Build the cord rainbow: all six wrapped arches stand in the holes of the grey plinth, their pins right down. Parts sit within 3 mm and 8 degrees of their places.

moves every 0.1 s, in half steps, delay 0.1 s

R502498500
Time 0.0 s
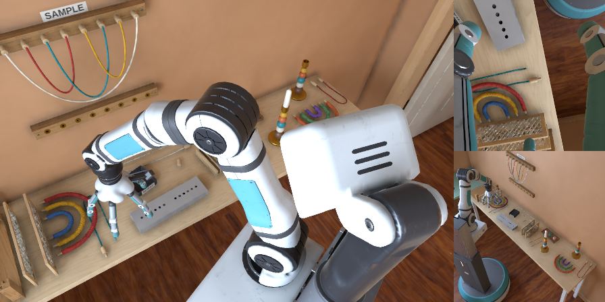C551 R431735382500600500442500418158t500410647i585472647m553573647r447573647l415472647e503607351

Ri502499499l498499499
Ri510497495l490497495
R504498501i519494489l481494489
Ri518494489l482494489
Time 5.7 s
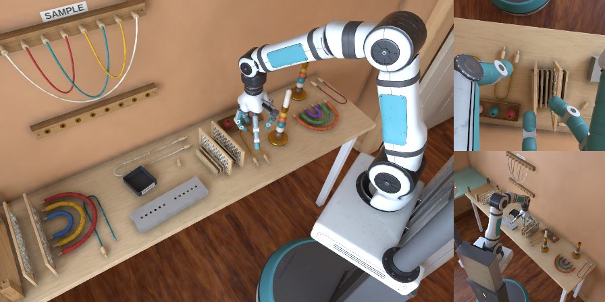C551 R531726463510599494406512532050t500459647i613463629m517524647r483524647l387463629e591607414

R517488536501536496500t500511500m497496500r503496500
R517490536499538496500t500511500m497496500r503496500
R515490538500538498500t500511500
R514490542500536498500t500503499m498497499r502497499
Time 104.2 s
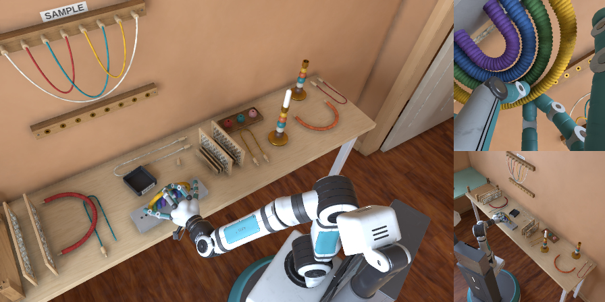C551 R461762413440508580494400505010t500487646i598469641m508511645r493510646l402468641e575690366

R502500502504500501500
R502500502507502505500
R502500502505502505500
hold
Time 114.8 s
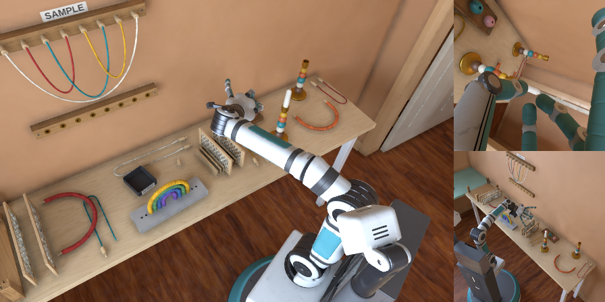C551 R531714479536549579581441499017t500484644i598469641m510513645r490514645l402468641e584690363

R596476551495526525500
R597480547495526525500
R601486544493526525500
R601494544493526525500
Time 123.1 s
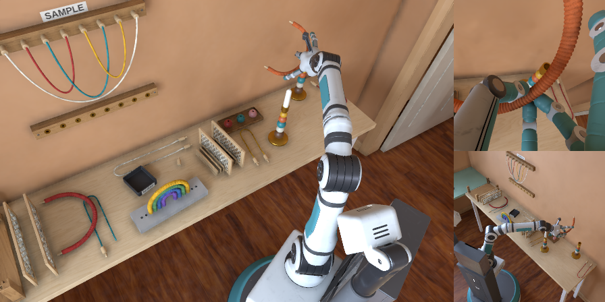C551 R579715540492552585590541484012t500486646i595469642m508511646r492512646l405469642e581692386

R432470487531486488500
R433476483531486488500
R433480481528486486500
R434484477528488484500
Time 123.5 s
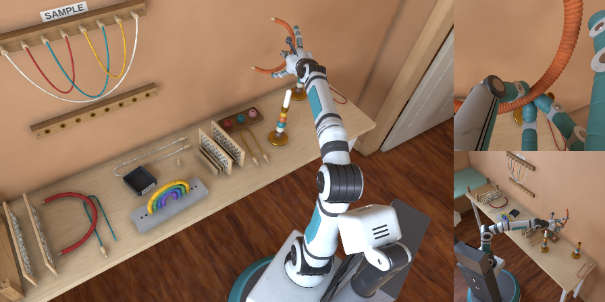C551 R562708537486531594595532504012t500486646i595469642m508511646r492512646l405469642e580690377

R431486471530488484500
R429490466530490484500
R428494464528490482500t500503498m497498498
R428496460528490480500
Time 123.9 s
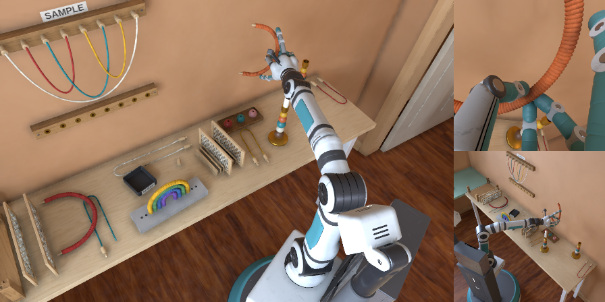C551 R549707530482514597597519515012t500486646i595469642m508511646r492512646l404469642e580690370

R425496454529490478500
R424498450529492476500
R424498448527492476500
R426500446527492476500
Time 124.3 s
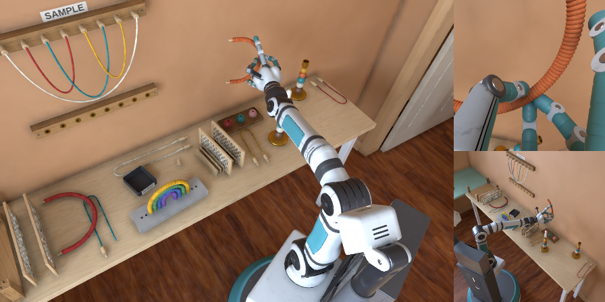C551 R532706519477496597597497523011t500486646i595469642m508511646r492512646l404469642e581689365

R423498442527492476500
R423500438527492476500
R422502434527492476500
R422504432525494476500
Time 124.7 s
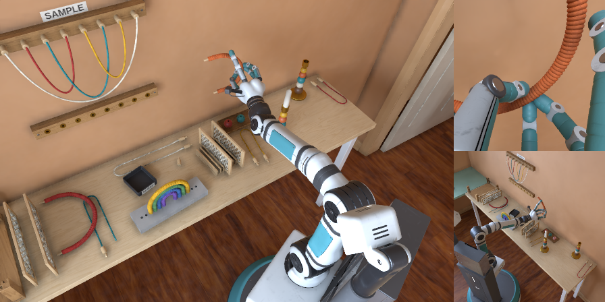C551 R515706505470481593593474525011t500486645i595469642m508511646r492512646l404469642e583690362

R422504430525494474500
R423506428523494477500
R427510425521496477500
R431514423521496477500t500503499r501497498
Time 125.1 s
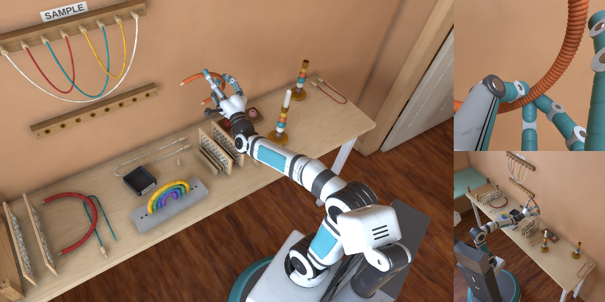C551 R496707487461471587585451521011t500486645i595469642m508511646r492512646l404469642e584690362

R433516423519496477500
R434520420517498477500
R438524418517498477500
R444526417515498478500
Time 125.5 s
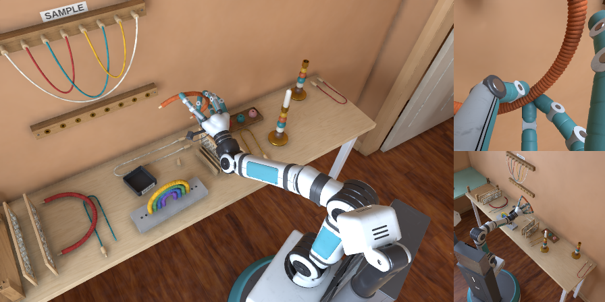C551 R483712470456467583576437515011t500486646i595469642m507511646r492511645l404469642e585690363

R448530416513500476500
R452534414511502474500
R458540413511502474500
R464542412511500474500
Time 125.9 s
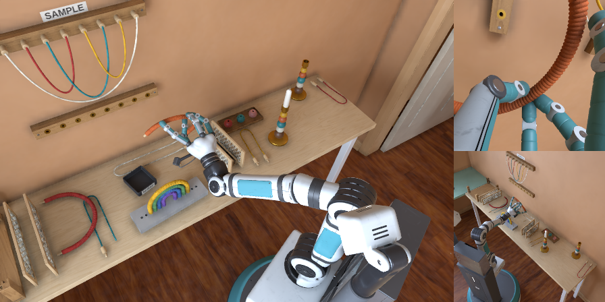C551 R472719451450468581562422508011t500486646i595469642m507511646r492511645l404469642e584690364

R468546414510502472500
R474548413510502470500
R478554412508502469500
R484556415507502467500
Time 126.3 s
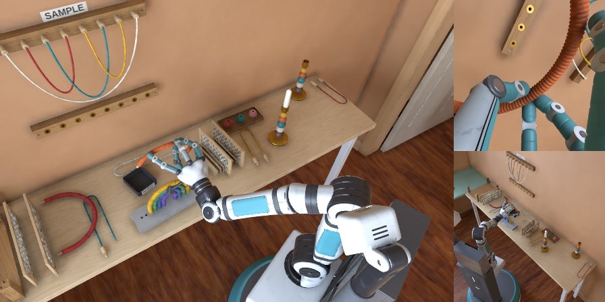C551 R466731431445474580543410501011t500486646i595469642m507511645r491511645l404469642e583689366

R488558417509502464500
R493560422509502466500
R497560432510500468500
R499556448508500473500
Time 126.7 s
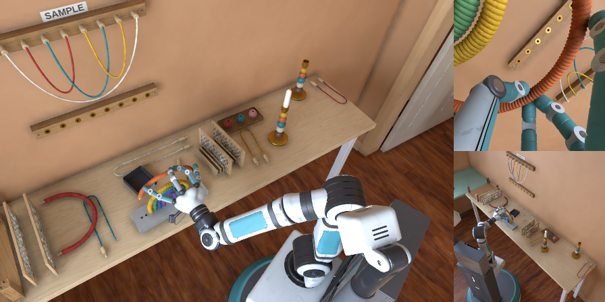C551 R464745414441483579519402493011t500486646i595469642m507511645r491511645l404469642e579689366

R501546464505500479500
R500534482502500488500
R497522496501500494500
hold
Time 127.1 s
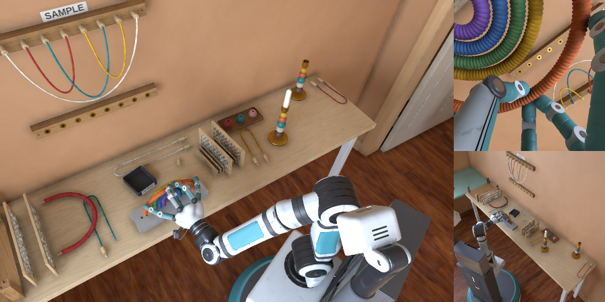C551 R464753408439487578508401490011t500486646i595469642m507511645r491511645l404469642e574690366

Rr502499500
R502498502
hold
hold
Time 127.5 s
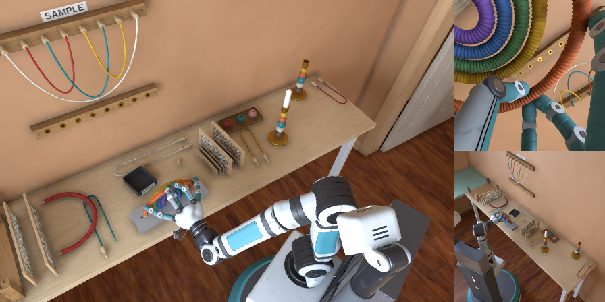C551 R463753409439487578507401490011t500486646i595469642m507511645r492511646l404469642e574690366

hold
R504498501
R505498503
hold
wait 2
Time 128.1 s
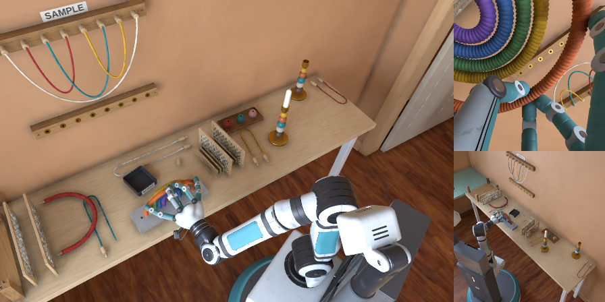C551 R464753409439487578507401490011t500486646i595469642m507511645r492511646l404469642e574690366

R501502504
R499506508500500498500
R495508511499498496500
R496510513
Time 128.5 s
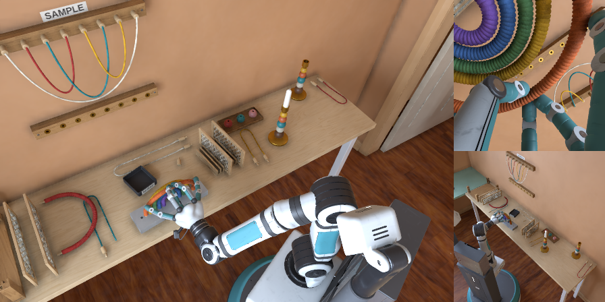C551 R463755410439488578506401490011t500486646i595469642m507511645r492511646l404469642e573690366

R496512513497498496500m499497499r502498498
R496512513
R497506510
R497504506500500498500
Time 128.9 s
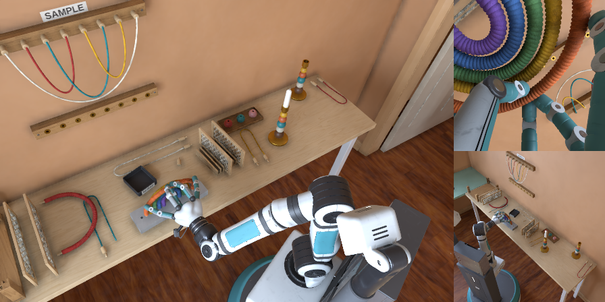C551 R462757413438490578504401491011t500486646i595469642m508511646r492511645l404469642e571690366

hold
hold
hold
R502500502498498502500
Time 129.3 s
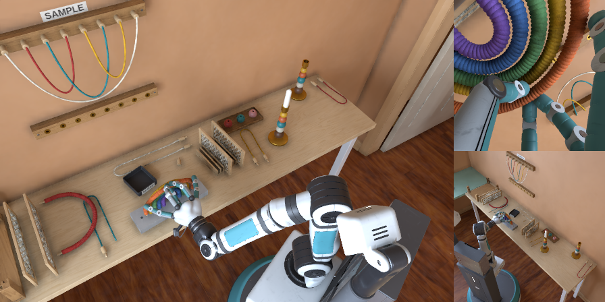C551 R461758413438491578503400491011t500486646i595469642m508511646r492511645l404469642e571690366

R502500502497496505500
hold
R502498502
hold
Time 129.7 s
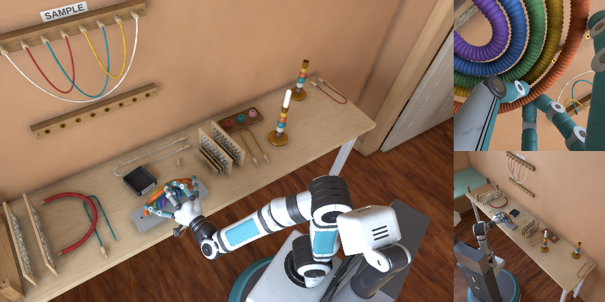C551 R461758413436491577505400493011t500486646i595469642m508511646r492511645l404469642e571690366

hold
R502500502
R503502504
R503504504
R502506502
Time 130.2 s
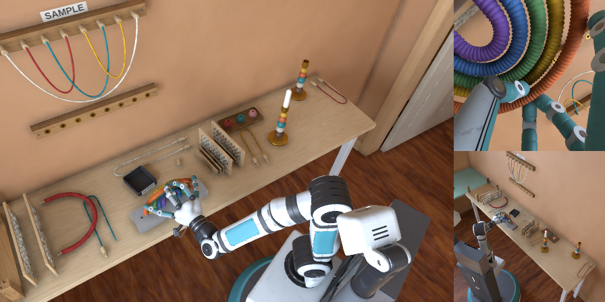C551 R461758414436491577505400493011t500486646i595469642m508511646r492511645l404469642e571690366

R502508500
R502508500
hold
hold
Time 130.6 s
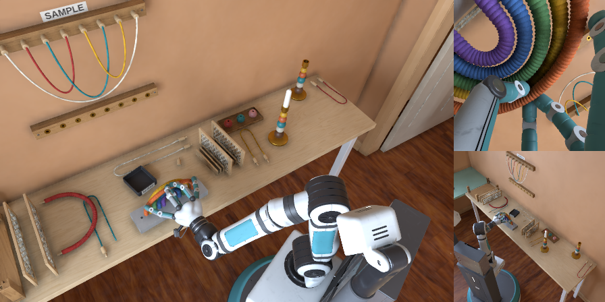C551 R461760413436491577505400492011t500486646i595469642m508511646r492511645l404469642e569690366

Rm497498498r501499500
hold
Rt500502499m498498499
Rt500501500m500499500r500499500
R502496502t500499500m501500500r500500499
R502492502m501501500
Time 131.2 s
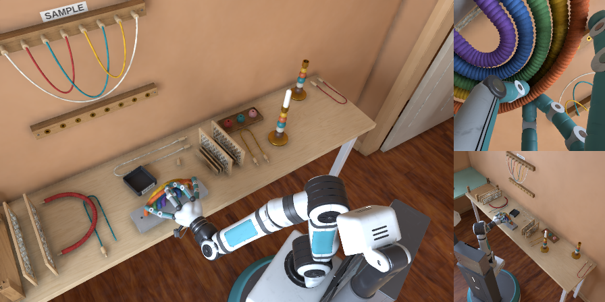C551 R461760413436491577505400492012t500486646i595469642m508511646r492511646l404469642e570690366

R502488500t500499500r499501500
R502482500t500499500m501501500r499502500
R504478499t500497500m502503500r498503500
R504484499t500495499m503504500r498503500
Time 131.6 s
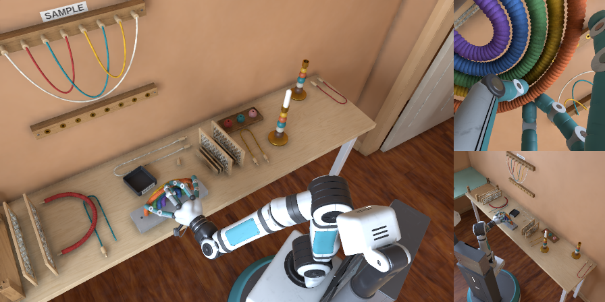C551 R462757413436491577505400493016t500483647i595469642m509512646r491513645l404469642e573690366

R502492500m502503500
hold
Rt500501500
hold
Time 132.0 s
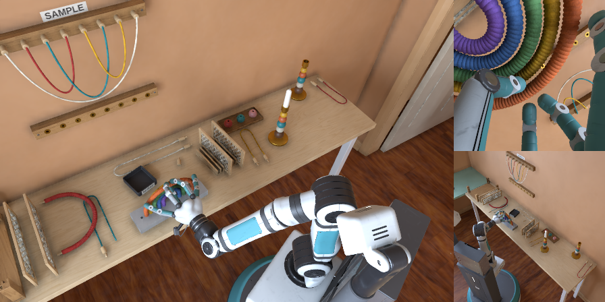C551 R462756413436491577505400493022t500479646i595469642m511515646r489515645l404469642e574690366

Rt500501500i503499498m501501500l497499498
Rt500499501i510497494r499501501l490497494
Ri513496491m501502501r499502501l488496492
R507498495i512496491l489496491
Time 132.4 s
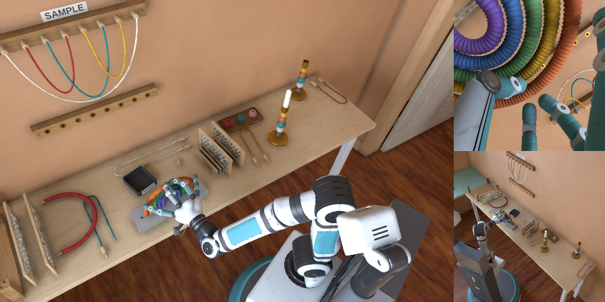C551 R462756413436491577505400493023t500480646i603467637m512516646r489515646l396466637e574690366

R512496486i509497493l492497493
R519488475r499501500l494498495
R522478467502498502500t500502500i503499497m499499500r500499500
R501460465514492500500t500503499i500500499m498498499r501498499l499500500
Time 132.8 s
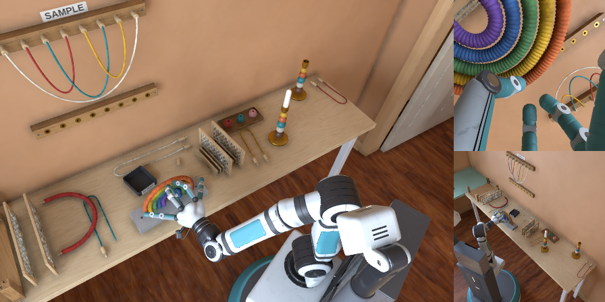C551 R465753408436490576506401492025t500480647i612464630m512517647r488516646l387463629e579689366

R476448471526484496500t500501500i501500499m499499500r500500501l500500499
R460446475530482498500i504499496r500500501l500500499
R455452480532480498500i504499496
R453458482534480497500i504498496
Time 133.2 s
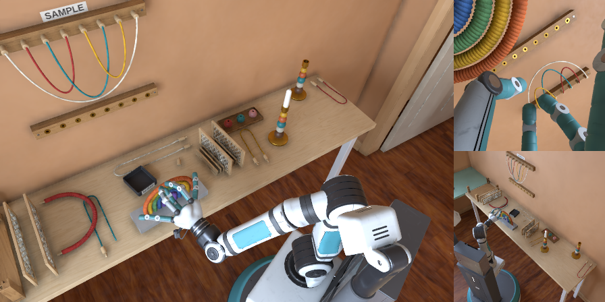C551 R457742402427476564506404472023t500481647i611465631m511516647r488516647l388464629e579689366

R455460482534480497500l500500501
R457464480534482497500i503499497
R459466479534482497500i501500499l500500501
R461470479534480497500
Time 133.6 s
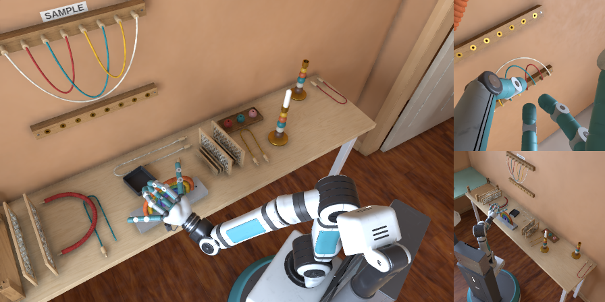C551 R447734396418464545510415449023t500481647i612464630m511516647r488516647l387463629e575690366

R463472479534482497500
R465472479534482497500l499500499
R465472481534482497500
R469476482536484497500
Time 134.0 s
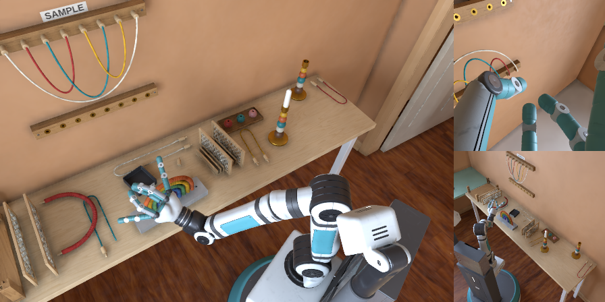C551 R438728391413456523516430430023t500481647i611464631m511516647r488516647l389464631e571690367

R473478482536484499500
R475478481534484499500i502499498l498499498
R475480483534486499500
R478482487536486499500
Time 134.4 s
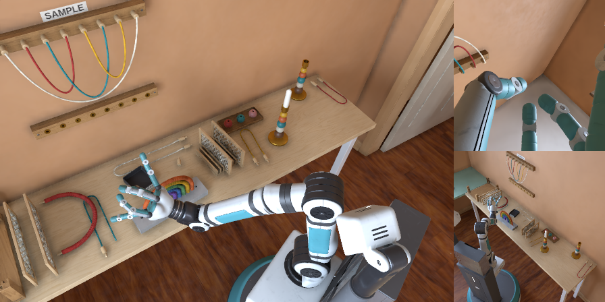C551 R432723386411454501525451416023t500481647i612464630m511516647r488516647l388464630e567691369

R480486489536486499500
R484486488536488499500
R486488490536488499500
R487492494536488499500
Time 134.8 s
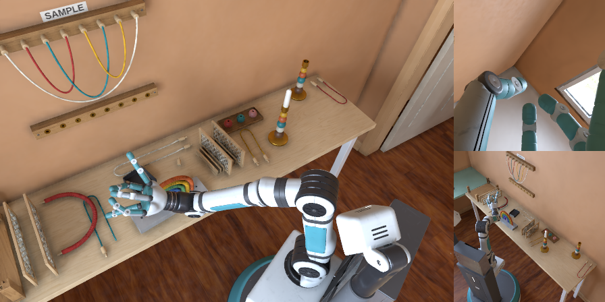C551 R428721383412457480533475409023t500481647i613463629m511516647r488516647l387463629e564691371

R489496495536488499500
R492496497536488499500
R494498499536488499500
R496500501536490499500
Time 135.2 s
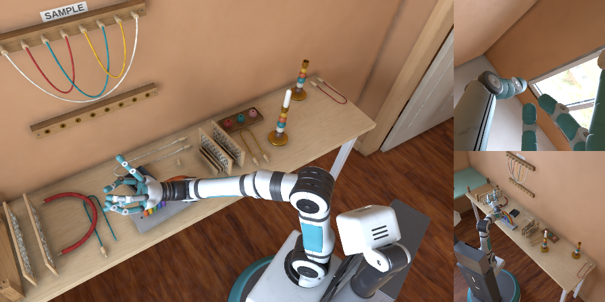C551 R425721381415467459542504409023t500481647i613463629m511516647r488516647l387463629e561692374

R496500503536490499500
R499502504538490497500
R499504506538490497500
R501504506536488499500
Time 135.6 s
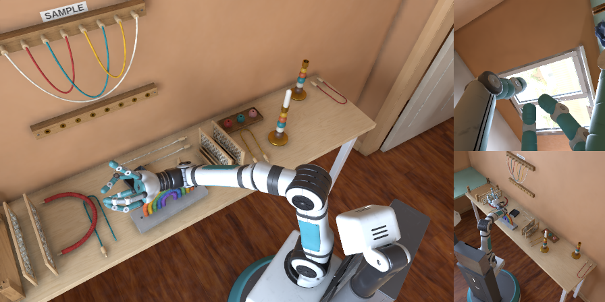C551 R424722381418480447548526416023t500481647i613463629m511516647r488516647l387463629e560692376

R501506508536488499500
R503506510536490499500
R504506512536490497500
R504506512536490497500
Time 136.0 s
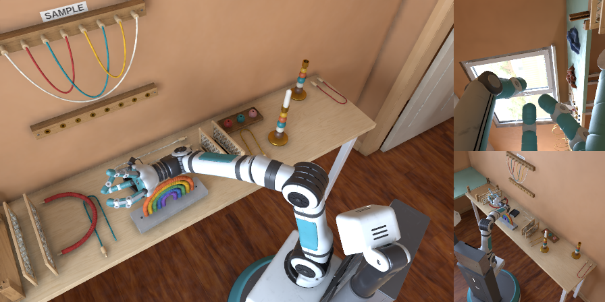C551 R424725383422497437555547431023t500481647i613463629m511516647r488516647l387463629e558693378

R504506514536490499500
R506508517538490497500
R507508519538490497500
R507508521536490497500
